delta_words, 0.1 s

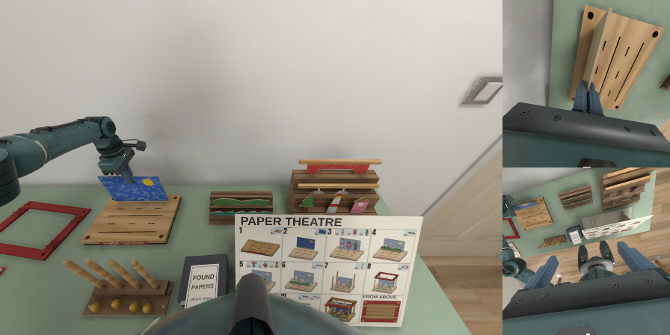R 5 -32 303, 0 100 0, 100 0 0, 110. L -430 482 482, 0 100 0, 1 0 -100, 2. Base. Head 0 41. Camera 630, 0 66 75, 100 0 0

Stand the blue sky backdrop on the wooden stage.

R right 0 L down 4 close 2 B500500500
